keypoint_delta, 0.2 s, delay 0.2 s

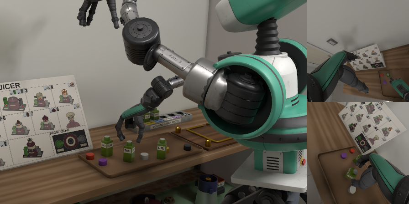R -59 544 1428, 0 100 0, -94 0 33, 46, tips 15 16 124, 24 77 125, 6 78 125, -10 40 66, -22 39 60. L -164 144 1414, 0 100 0, 88 0 -48, 96, tips 15 12 123, 21 -106 124, 4 -106 125, -13 -107 122, -28 -104 102. Base. Camera 637, 1 27 96, 100 -4 0

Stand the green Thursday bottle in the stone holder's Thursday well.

R498532501490500504510499498t500505500i499496500m500496500r500500501l501500501 L500500500 B500500500
